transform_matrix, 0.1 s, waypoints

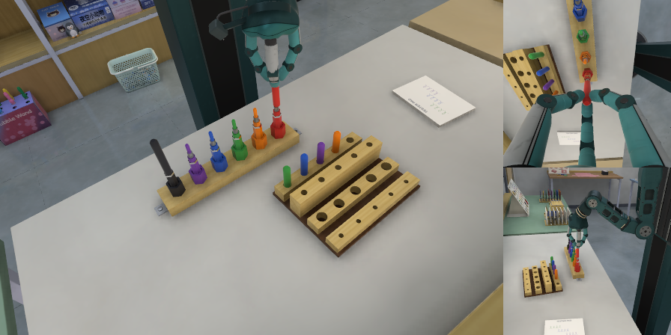R 328 -100 181, 0 0 -100, -77 64 0, 9, tips 0 -13 152, 11 6 152, -10 6 152. Camera 746 -411 546, -56 31 -77, 59 80 -11
matrix: -0.643 -0.766 0.000 0.328 -0.766 0.643 0.000 -0.100 0.000 0.000 -1.000 0.181; gripper: 0.009; thumb: 0.000 -0.013 0.152; index: 0.011 0.006 0.152; middle: -0.010 0.006 0.152

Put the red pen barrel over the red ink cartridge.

matrix: -0.599 -0.801 0.004 0.328 -0.801 0.599 0.003 -0.101 -0.005 -0.001 -1.000 0.179; gripper: 0.000; thumb: 0.000 -0.006 0.148; index: 0.002 0.000 0.147; middle: 0.000 -0.001 0.146
